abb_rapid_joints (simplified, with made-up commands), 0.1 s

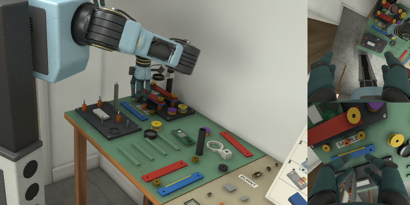R joints 64 34 -84 92 -109 82 10, 463 -118 87, -5 3 -100, -67 -74 1, 27, tips 18 -22 131, 19 21 131, -19 21 131, -19 -21 131. L joints 128 36 -97 104 -57 97 -22, 398 107 438, 0 0 -100, 0 -100 0, 112, tips 19 66 131, 19 -66 131, -19 -66 131, -19 66 131. Torso joints 756. Base. Camera -737 -825 759, 79 42 -45, 50 -86 8
T_ROB_R: MoveAbsJ [63.7,33.8,-83.6,91.7,-109.0,82.2,10.2], v10, fine, tool0;
T_ROB_R: g_MoveTo 26.7;
T_ROB_R: Set_thumb [18.4,-21.7,130.8];
T_ROB_R: Set_index [18.6,21.2,131.1];
T_ROB_R: Set_middle [-18.6,21.2,130.7];
T_ROB_R: Set_ring [-18.6,-21.4,131.3];
T_ROB_L: MoveAbsJ [127.6,36.4,-97.4,104.4,-57.2,97.3,-21.9], v10, fine, tool0;
T_ROB_L: g_MoveTo 111.7;
T_ROB_L: Set_thumb [18.6,66.1,131.0];
T_ROB_L: Set_index [18.6,-66.1,131.1];
T_ROB_L: Set_middle [-18.6,-66.1,131.1];
T_ROB_L: Set_ring [-18.6,66.1,131.0];
Set_torso [756.2];
Set_base [0.0,0.0,0.0];

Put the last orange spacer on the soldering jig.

T_ROB_R: MoveAbsJ [63.4,25.8,-84.6,79.2,-112.4,79.2,11.2], v500, fine, tool0;
T_ROB_R: Set_thumb [18.4,-21.8,130.8];
T_ROB_R: Set_index [18.6,21.1,131.2];
T_ROB_R: Set_middle [-18.6,20.4,130.5];
T_ROB_R: Set_ring [-18.6,-21.5,131.2];
T_ROB_L: MoveAbsJ [127.6,36.5,-97.4,104.5,-57.1,97.3,-21.8], v10, fine, tool0;
